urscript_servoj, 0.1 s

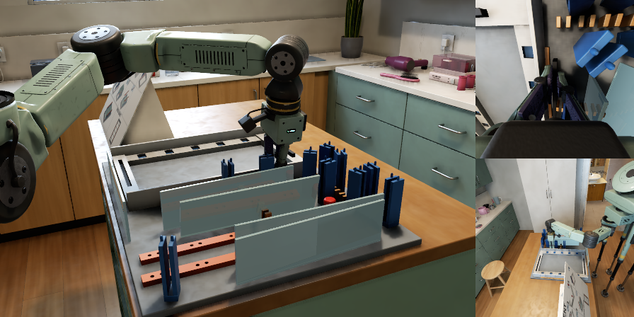R joints -41 108 89 100 80 94 142, 737 -56 45, 6 16 -99, -34 -92 -17, 7. Torso joints 618. Base. Camera 149 -623 405, 60 71 -37, 75 -66 -3
servoj([-0.7110, 1.8846, 1.5505, 1.7433, 1.3903, 1.6417, 2.4703])
rq_move(240)
set_torso([0.618])
set_base([0.000, 0.000, 0.0000])

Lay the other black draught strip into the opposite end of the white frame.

servoj([-0.7130, 1.8995, 1.5340, 1.7333, 1.3732, 1.6582, 2.4769])
rq_move(255)
set_base([0.000, 0.000, 0.0001])
